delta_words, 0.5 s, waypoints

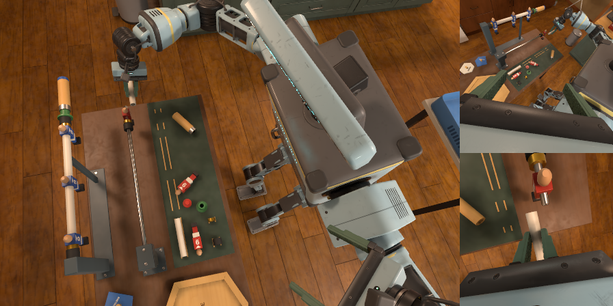R -282 942 598, -11 95 -30, -95 -18 -24, 20. L 200 519 9, -56 66 51, 62 -8 78, 110. Base. Camera 1075, 8 93 37, 100 -9 0

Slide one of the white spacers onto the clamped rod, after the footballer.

R left 27 up 6 near 2 tipleft 1 close 20 L right 0 B500500500
